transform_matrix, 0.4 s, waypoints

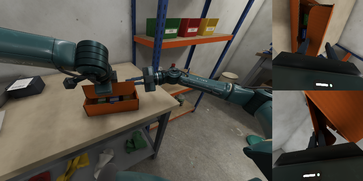R 498 -76 974, 21 97 -14, -55 -1 -84, 7. L 469 19 989, 67 -1 -74, 74 -1 67, 55. Base. Camera 114 -20 1213, 78 -19 -60, -24 -97 0
right matrix: 0.813 -0.545 0.206 0.498 -0.251 -0.009 0.968 -0.076 -0.526 -0.838 -0.144 0.974; gripper: 0.007
left matrix: 0.019 0.743 0.669 0.469 1.000 -0.014 -0.013 0.019 0.000 0.670 -0.743 0.989; gripper: 0.055
base: 0.000 0.000 0.000

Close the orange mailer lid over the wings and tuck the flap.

right matrix: 0.910 -0.350 0.223 0.486 -0.244 -0.016 0.970 -0.074 -0.336 -0.937 -0.100 0.951; gripper: 0.000
left matrix: 0.018 0.743 0.670 0.449 1.000 -0.014 -0.012 0.019 0.001 0.670 -0.743 0.955; gripper: 0.062
